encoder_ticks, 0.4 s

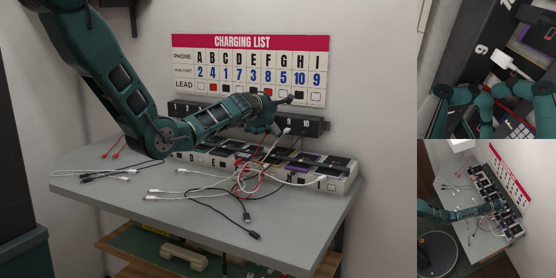R joints 11 23 76 42 -20 139, 710 -73 125, 69 3 -72, -72 -1 -69, 8, tips 0 2 129, 14 8 136, -16 9 136. Torso joints 756. Base. Camera -311 -579 491, 76 56 -33, 58 -81 -3
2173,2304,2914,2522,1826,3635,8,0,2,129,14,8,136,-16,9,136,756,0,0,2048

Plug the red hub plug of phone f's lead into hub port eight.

2171,2310,2905,2524,1830,3632,0,0,5,128,-5,-3,121,4,-2,121,756,0,0,2048
